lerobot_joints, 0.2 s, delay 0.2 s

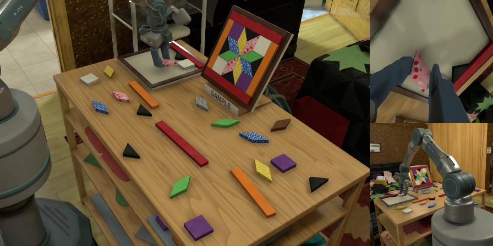R joints 15 43 88 12 36 56, 693 -149 61, 27 5 -96, 95 16 27, 38. Torso joints 79. Base. Camera -348 -1160 840, 60 52 -61, 66 -75 2
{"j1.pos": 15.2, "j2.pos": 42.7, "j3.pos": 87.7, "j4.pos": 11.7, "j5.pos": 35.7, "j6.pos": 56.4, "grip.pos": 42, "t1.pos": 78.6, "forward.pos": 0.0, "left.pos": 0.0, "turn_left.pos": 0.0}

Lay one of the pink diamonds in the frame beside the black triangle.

{"j1.pos": 14.8, "j2.pos": 51.3, "j3.pos": 71.2, "j4.pos": 17.0, "j5.pos": 46.0, "j6.pos": 36.2, "grip.pos": 38, "t1.pos": 78.6, "forward.pos": 0.0, "left.pos": 0.0, "turn_left.pos": 0.0}
